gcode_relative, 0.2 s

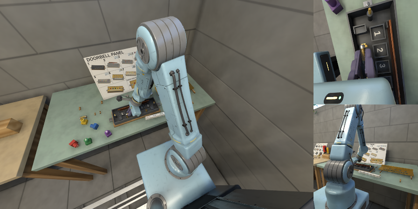R 416 181 59, 0 58 -81, 100 0 0, 10. Base. Camera 9 157 613, 57 -23 -79, -38 -93 0

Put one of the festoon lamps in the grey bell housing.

G91 G1 X0.2 Y-0.1 Z-2.0 A0.0 B0.0 C0.0 S0.0
